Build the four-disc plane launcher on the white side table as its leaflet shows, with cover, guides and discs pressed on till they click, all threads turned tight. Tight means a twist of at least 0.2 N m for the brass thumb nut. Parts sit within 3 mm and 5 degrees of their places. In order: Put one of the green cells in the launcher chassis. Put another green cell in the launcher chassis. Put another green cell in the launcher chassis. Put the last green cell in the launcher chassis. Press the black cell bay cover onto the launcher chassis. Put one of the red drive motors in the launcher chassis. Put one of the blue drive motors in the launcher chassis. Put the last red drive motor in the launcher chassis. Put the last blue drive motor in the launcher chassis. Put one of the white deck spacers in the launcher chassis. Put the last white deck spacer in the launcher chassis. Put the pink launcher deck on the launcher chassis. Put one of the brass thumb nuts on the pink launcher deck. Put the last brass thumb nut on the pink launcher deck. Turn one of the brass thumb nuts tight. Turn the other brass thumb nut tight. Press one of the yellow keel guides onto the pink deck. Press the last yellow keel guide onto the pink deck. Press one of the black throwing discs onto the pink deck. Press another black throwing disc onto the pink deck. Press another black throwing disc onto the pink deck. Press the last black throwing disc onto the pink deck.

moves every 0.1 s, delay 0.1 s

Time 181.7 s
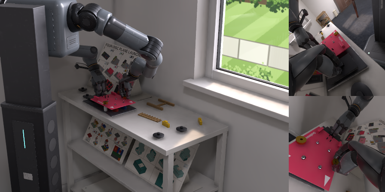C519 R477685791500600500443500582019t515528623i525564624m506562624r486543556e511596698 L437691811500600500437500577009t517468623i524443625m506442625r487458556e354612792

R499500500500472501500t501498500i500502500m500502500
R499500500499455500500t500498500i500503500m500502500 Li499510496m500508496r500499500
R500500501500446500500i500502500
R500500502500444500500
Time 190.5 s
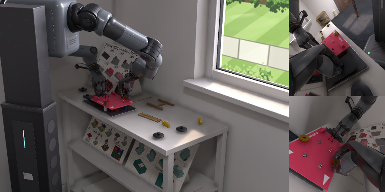C519 R476685791499600501432499574023t516525624i525565625m506564624r486543557e509600699 L437691812500600500437500577009t516468623i524443625m506442625r486457556e353612792

R499500502499442500500t500499500m500502500
R499500501499443500500i500502500m500502500r500498504
R500500501499443500500t501501500r500499505
R501500500499443499500r500499505
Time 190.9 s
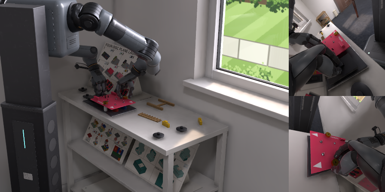C519 R476685791498600502400498501028t516523624i525568625m506568624r486543557e505602718 L437691812500600500437500577009t517467623i524443625m506442625r486457556e353612792

R501499501500443499500r500499506
R500500501500442499500r500499505
R501500501499443498500
R501500501499443498500r500500502
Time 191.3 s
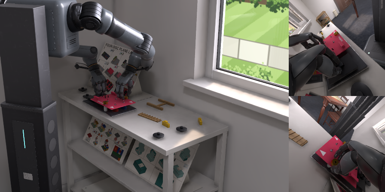C519 R475685791497600502440499420028t517524624i526569625m506569624r487540565e499600736 L437691812500600500437500577009t516467623i524443625m506442625r486457556e353612792

R501500501499443498500
R501500500500443499500
R501500501500445499500t500503500i500497500m500498500
R502500501500455499500t500506500i500495500m500495500
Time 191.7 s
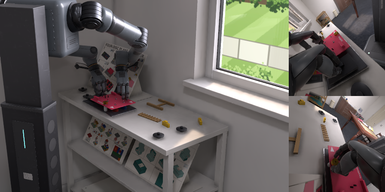C519 R475686790497600500520501402028t517524624i526569625m506569624r487540566e496594746 L437691812500600500437500577009t516467623i524443625m506442625r486457556e353612792

R501501501500467499500
R501501500500483499500t500502500i500495500m500495500
Rt500505499i500498500m500500499
R500501500499499500500t500512496i500495498m500497498r500500498
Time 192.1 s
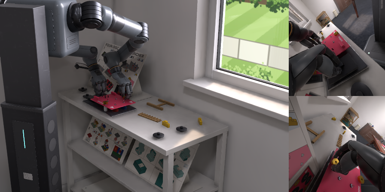C519 R476686790498600500565501424021t517527624i525565625m506564625r487540567e497590748 L437691812500600500437500577009t516467623i524443625m506442625r486457556e353612792

Rt501520494i499493497m500494497r500500497
Ri499492497
R501500500500503500500t501519494i499491497m500492497r500500497
R501500499500512500500r500500497
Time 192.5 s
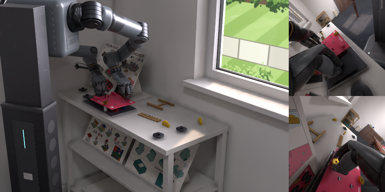C519 R475686791498600499566501425018t517529623i525564624m506564624r487540564e497590748 L437691812500600500437500577009t517467623i524443625m506442625r486457556e353612792

R500500499500524500500
R500500500500539500500m500493498r500500497
R500500500500551500500
R499500499500557500500
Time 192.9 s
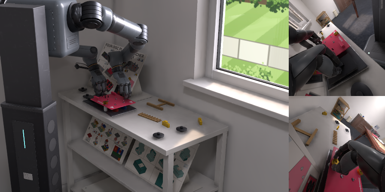C519 R476686791498600500537501407018t516529623i525564624m506564624r487540561e496593747 L437691812500600500437500577009t517467623i524443625m506442625r486457556e353612792

R499500499500557500500r500501498
R499500500500557501500
R499500500500557501500
R498500501500557501500t503519494r500501498e513513464
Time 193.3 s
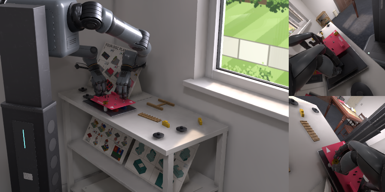C519 R476686791498600501456500410018t516529623i525564624m506564624r487541558e498598740 L437691812500600500437500577009t517467623i524443625m506442625r486457556e353612793

R498500501500557501500
R498500501500557501500
R498500501500557500500
R499500501500558500500
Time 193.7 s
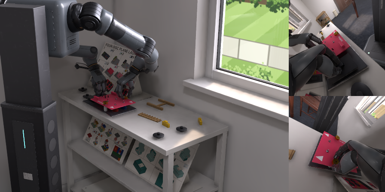C519 R476686791498600501404499472018t516529623i525563624m506563624r487542556e504602724 L437691812500600500437500577009t517468623i524443625m506442625r486457556e353612793

R499500502501558501500
R499500502501558501500
R499500502501556500500t502515496i500494499m500495498r500501500
R499500502501545500500t501505499i500498500m500498500r500501500
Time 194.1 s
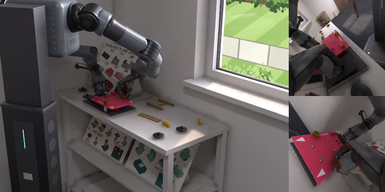C519 R476686791499600500410499544018t516529623i525563624m506563624r487542556e508601703 L437691812500600500437500577009t516468623i524443625m506442625r486457556e353612793

R500500502501531501500t500499500i500501500m500501500r500499500
R500500502501506501500t500499500i500501500m500501500r500499500
R500499502500482501500t500499500i500502500m500502500
R499500501500462500500t500499500i500503500m500503500
